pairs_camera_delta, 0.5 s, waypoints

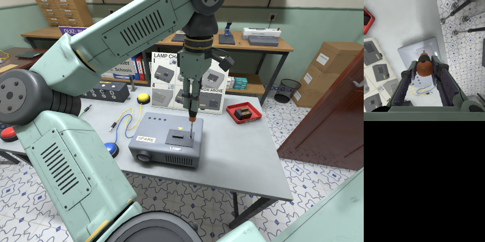R 36 -62 425, 0 71 71, -46 63 -63, 32. Base. Head -27 45. Camera 542, 0 -71 -71

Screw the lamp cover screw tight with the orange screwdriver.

position x=-2 y=+2 z=+5 rotation rx=-0.7 ry=+48.9 rz=+48.6 grip=-31 | base forward=+0 left=+0 turn_left=+0.0
